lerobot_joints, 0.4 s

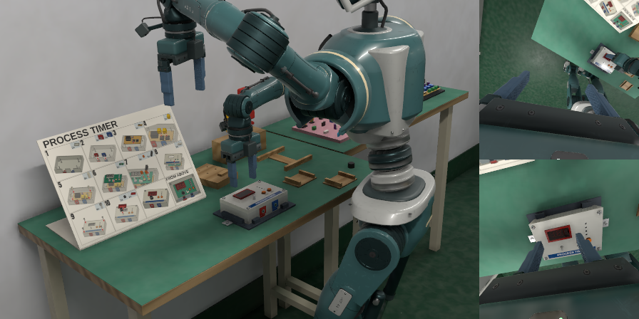R joints 68 10 -89 98 70 -90 104, 361 39 100, -3 1 -100, -28 -96 0, 64. L joints 1 121 24 113 129 -98 33, 321 345 438, 0 0 -100, 0 -100 0, 110. Torso joints 450. Base. Camera -424 1418 818, 46 -80 -38, -87 -48 -4
{"right_j1.pos": 68.4, "right_j2.pos": 9.7, "right_j3.pos": -88.6, "right_j4.pos": 97.9, "right_j5.pos": 70.3, "right_j6.pos": -90.3, "right_j7.pos": 103.9, "right_grip.pos": 58, "left_j1.pos": 1.3, "left_j2.pos": 120.8, "left_j3.pos": 24.4, "left_j4.pos": 113.4, "left_j5.pos": 128.7, "left_j6.pos": -98.1, "left_j7.pos": 32.7, "left_grip.pos": 100, "t1.pos": 450.5, "forward.pos": 0.0, "left.pos": 0.0, "turn_left.pos": 0.0}

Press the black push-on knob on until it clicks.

{"right_j1.pos": 68.3, "right_j2.pos": 9.6, "right_j3.pos": -88.6, "right_j4.pos": 97.9, "right_j5.pos": 70.3, "right_j6.pos": -90.3, "right_j7.pos": 104.0, "right_grip.pos": 58, "left_j1.pos": 1.5, "left_j2.pos": 120.6, "left_j3.pos": 24.3, "left_j4.pos": 113.5, "left_j5.pos": 128.6, "left_j6.pos": -98.2, "left_j7.pos": 32.8, "left_grip.pos": 100, "t1.pos": 450.5, "forward.pos": -10.9, "left.pos": 17.1, "turn_left.pos": -4.5}
